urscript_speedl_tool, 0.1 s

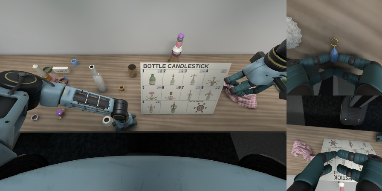R 319 350 214, 0 100 0, -100 0 -9, 0, tips 1 1 132, 19 13 106, -19 13 106, -19 -13 105. L -95 687 195, 1 100 -2, 92 0 39, 15, tips 18 15 108, 19 -16 108, -19 -7 107, -19 6 108. Base. Head 0 60. Camera 680, 0 87 50, 100 0 0

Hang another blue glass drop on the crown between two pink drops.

speedl(in_tool([0.000, 0.000, 0.000, 0.00, 0.00, 0.00]), a=5) # right
rq_move(255) # right
set_thumb([0.000, 0.000, 0.000]) # right
set_index([0.000, 0.000, 0.000]) # right
set_middle([0.000, 0.000, 0.000]) # right
set_ring([0.000, 0.000, 0.000]) # right
speedl(in_tool([-0.005, -0.003, -0.056, 0.00, 0.00, 0.00]), a=5) # left
rq_move(255) # left
set_thumb([0.000, 0.000, 0.000]) # left
set_index([0.000, 0.000, 0.000]) # left
set_middle([0.000, 0.000, 0.000]) # left
set_ring([0.000, 0.000, 0.000]) # left
set_base([0.000, 0.000, 0.00])
set_head([0.00, 0.00])
